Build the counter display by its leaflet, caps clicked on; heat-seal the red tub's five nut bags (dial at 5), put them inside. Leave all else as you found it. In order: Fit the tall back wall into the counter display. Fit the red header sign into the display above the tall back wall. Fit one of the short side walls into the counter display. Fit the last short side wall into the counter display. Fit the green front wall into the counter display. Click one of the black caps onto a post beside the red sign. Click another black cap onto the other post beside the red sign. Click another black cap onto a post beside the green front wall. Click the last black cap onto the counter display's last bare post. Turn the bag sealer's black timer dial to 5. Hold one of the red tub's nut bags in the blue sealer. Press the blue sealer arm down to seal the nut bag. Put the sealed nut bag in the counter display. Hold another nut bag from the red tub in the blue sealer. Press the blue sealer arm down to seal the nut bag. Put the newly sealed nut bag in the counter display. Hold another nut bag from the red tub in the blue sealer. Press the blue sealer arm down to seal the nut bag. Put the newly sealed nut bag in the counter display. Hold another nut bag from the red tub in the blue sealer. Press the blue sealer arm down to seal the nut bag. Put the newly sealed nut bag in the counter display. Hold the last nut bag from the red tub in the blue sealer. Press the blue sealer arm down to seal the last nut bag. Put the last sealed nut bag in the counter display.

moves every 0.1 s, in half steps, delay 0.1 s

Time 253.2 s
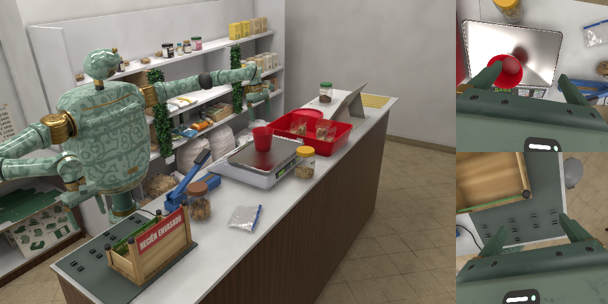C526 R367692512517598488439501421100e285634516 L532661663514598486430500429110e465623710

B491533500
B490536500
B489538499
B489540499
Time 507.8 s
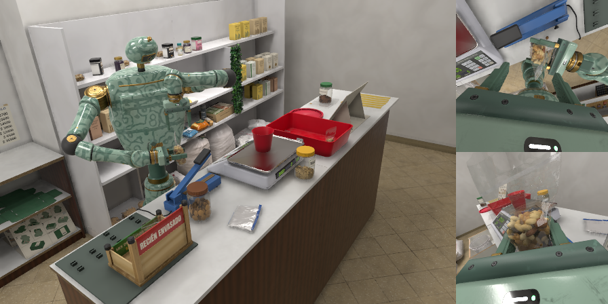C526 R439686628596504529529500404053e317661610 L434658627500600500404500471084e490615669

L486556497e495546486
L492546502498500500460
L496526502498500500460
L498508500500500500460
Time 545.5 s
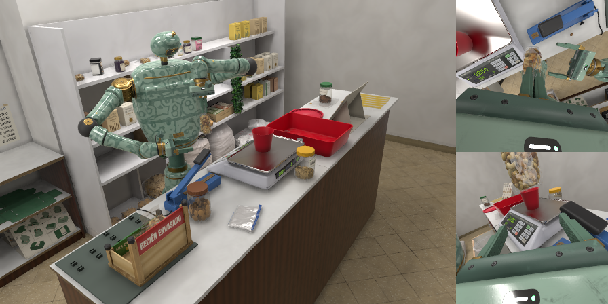C526 R439688647596504529529500404100e321654638 L459649653503599487403500475002e515608701

B526452500
B523456501
B521460501
B519465501
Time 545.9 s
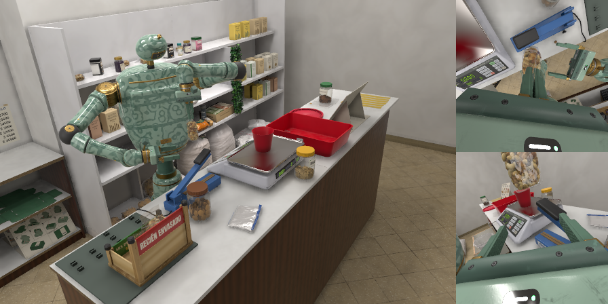C526 R426688631596504529529500404100e307654621 L445649636503599487403500475002e501608685

B516471501
B512477500
B509483500
B505490500
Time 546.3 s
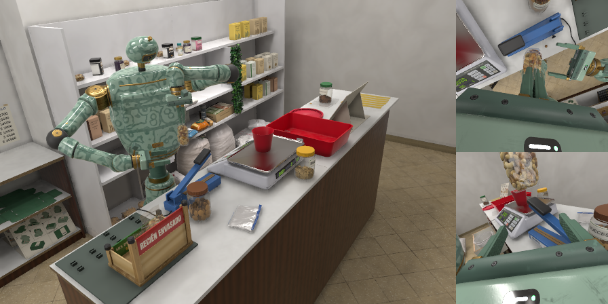C526 R418688622596504529529500404100e300654612 L438649627503599487403500475002e494608676

hold
hold
hold
hold
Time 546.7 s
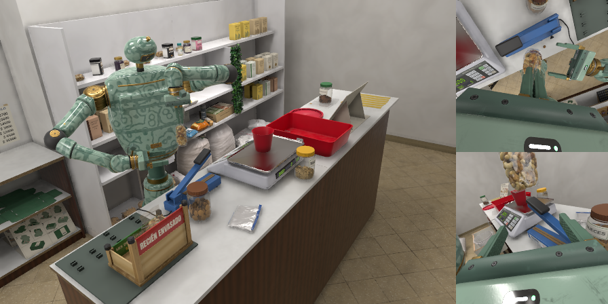C526 R418687622596504529529500404100e299654611 L438649627503599487403500475002e493608675

hold
hold
hold
hold
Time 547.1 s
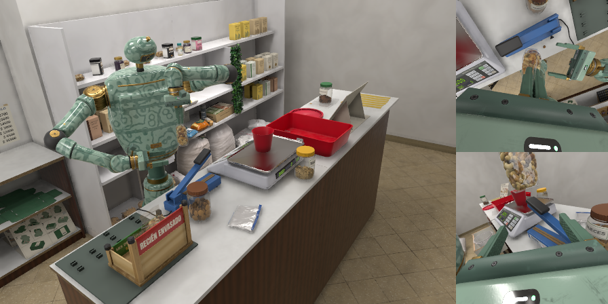C526 R418688621596504529529500404100e299654611 L437649627503599487403500475002e493608675

L500502502
R504498504 L492524500500498500500
R508498506 L486550499
L482574497500496500500
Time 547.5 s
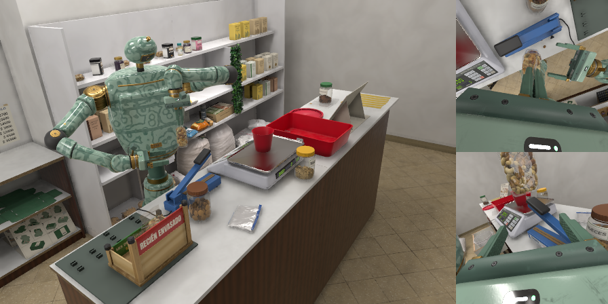C526 R419687622596504529529500404100e300655611 L436654626504599487403500474002e493611674

L480584497498494500500
L482574499e495556482
L486552501498498502500e495542488
L492526502500498502500e496520494
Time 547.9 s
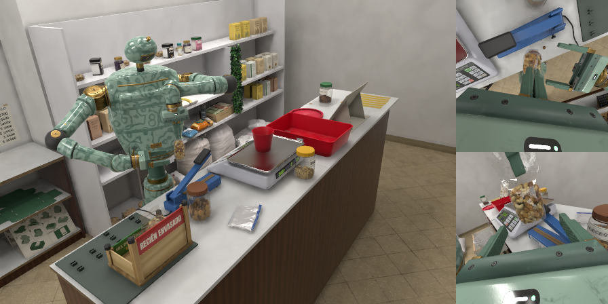C526 R419687622596504529529500404100e300655611 L432670626504599487404500471002e492621670

hold
L500498500
hold
hold
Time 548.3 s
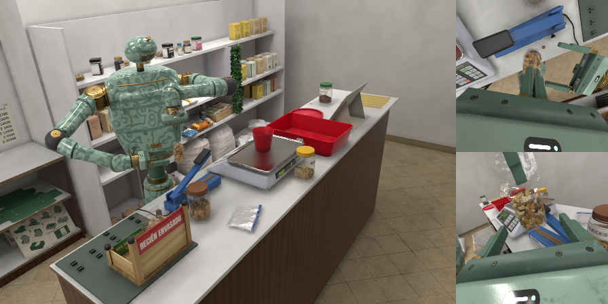C526 R419687622596504529529500404100e300655611 L432671626504599487404500471002e492622670

hold
hold
hold
hold
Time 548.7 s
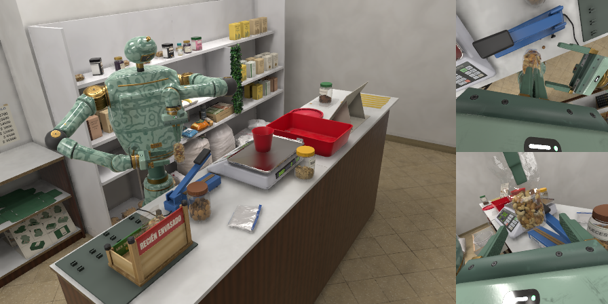C526 R419687622596504529529500404100e300655611 L432671626504599487404500471002e492622670

hold
hold
hold
hold
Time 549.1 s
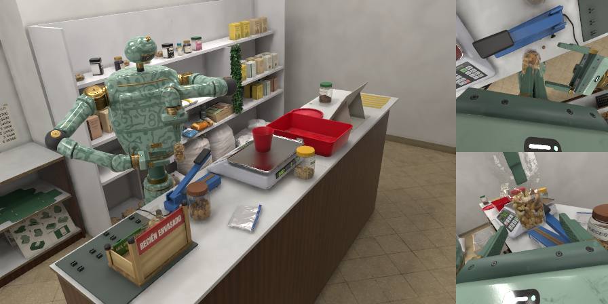C526 R419687622596504529529500404100e300655611 L432671626504599487404500471002e492622670

hold
hold
hold
hold
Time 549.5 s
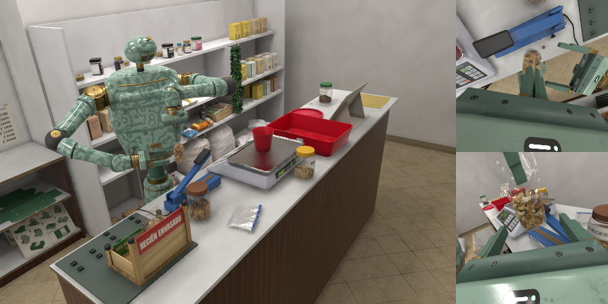C526 R419687622596504529529500404100e300655611 L432671626504599487404500471002e492622670

hold
hold
hold
hold
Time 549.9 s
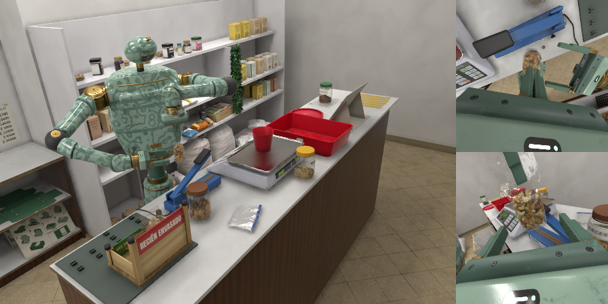C526 R419687622596504529529500404100e300655611 L432671626504599487404500471002e492622670

hold
hold
hold
hold
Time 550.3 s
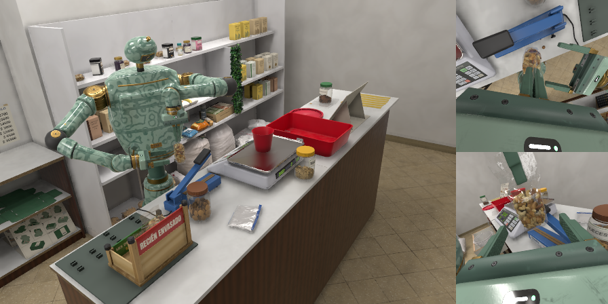C526 R419687622596504529529500404100e300655611 L432671626504599487404500471002e492622670

hold
hold
hold
hold
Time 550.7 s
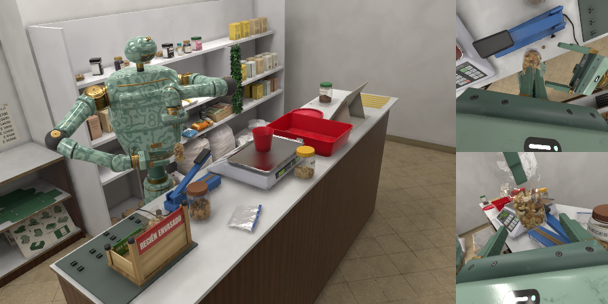C526 R419687622596504529529500404100e300655611 L432671626504599487404500471002e492622670

hold
hold
hold
hold
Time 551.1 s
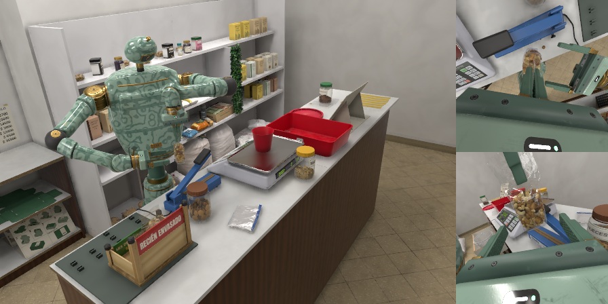C526 R419687622596504529529500404100e300655611 L432671626504599487404500471002e492622670

hold
hold
hold
hold
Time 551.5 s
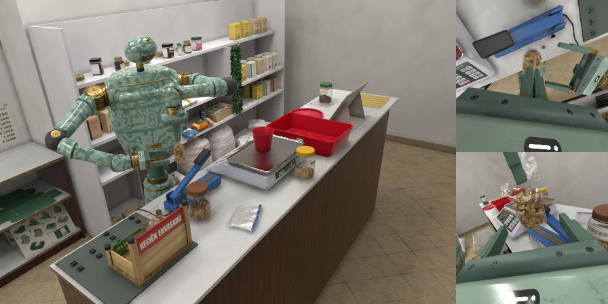C526 R419687622596504529529500404100e300655611 L432671626504599487404500471002e492622670

hold
hold
hold
hold
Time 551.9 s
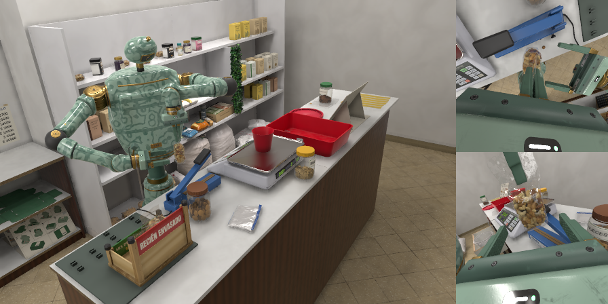C526 R419687622596504529529500404100e300655611 L432671626504599487404500471002e492622670

hold
hold
hold
hold
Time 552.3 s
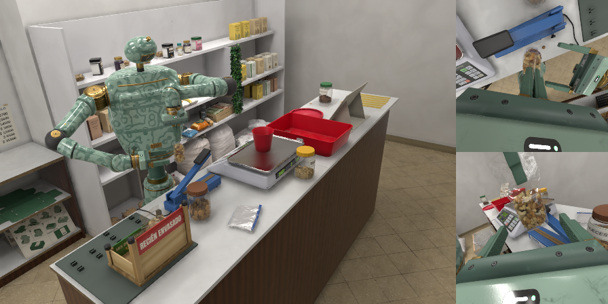C526 R419687622596504529529500404100e300655611 L432671626504599487404500471002e492622670

hold
hold
hold
hold
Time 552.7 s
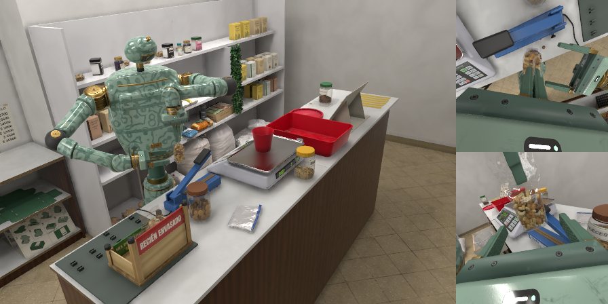C526 R419687622596504529529500404100e300655611 L432671626504599487404500471002e492622670

hold
hold
hold
hold
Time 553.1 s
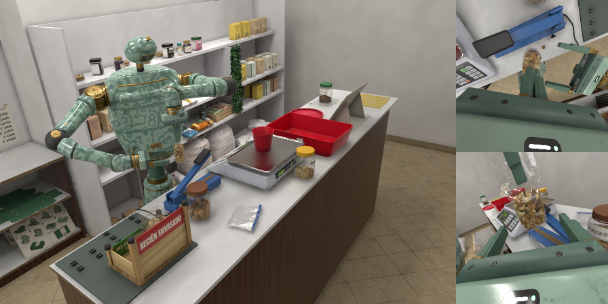C526 R419687622596504529529500404100e300655611 L432671626504599487404500471002e492622670

hold
hold
hold
hold
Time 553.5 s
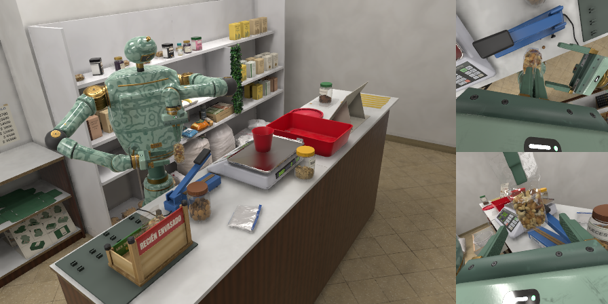C526 R419687622596504529529500404100e300655611 L432671626504599487404500471002e492622670

hold
hold
hold
hold
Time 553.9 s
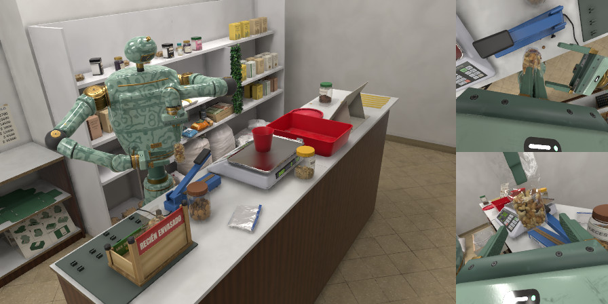C526 R419687622596504529529500404100e300655611 L432671626504599487404500471002e492622670

hold
hold
hold
hold
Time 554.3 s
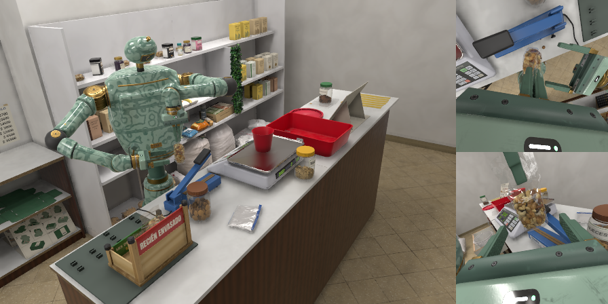C526 R419687622596504529529500404100e300655611 L432671626504599487404500471002e492622670

hold
hold
hold
hold
